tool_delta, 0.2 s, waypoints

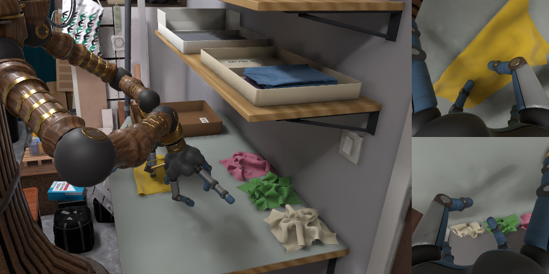R -6 666 1042, 36 93 8, 62 -30 73, 55, tips 0 -37 179, 146 0 157, 0 37 179, -145 0 159. L -194 734 1320, 0 100 0, -27 0 96, 53, tips 0 37 179, 146 0 157, 0 -36 178, -146 0 158. Camera 1552, 1 41 91, 100 -3 0

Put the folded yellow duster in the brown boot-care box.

R500500500501500500501t500500500i499500500m500500500r499500500 L499501501500500500488t500492500i500500500m500506500r500500500
